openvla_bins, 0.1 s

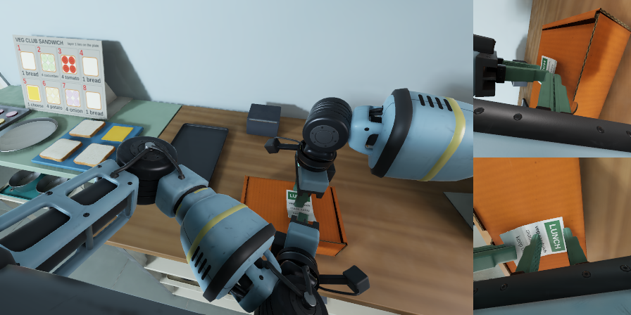R 151 91 480, -1 70 71, 15 -70 69, 35. L 142 136 430, 37 -30 88, -8 93 35, 0. Base. Camera 492, 0 -70 -71

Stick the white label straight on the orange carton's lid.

128 128 128 128 128 128 80 128 129 127 128 129 129 0 128 128 128
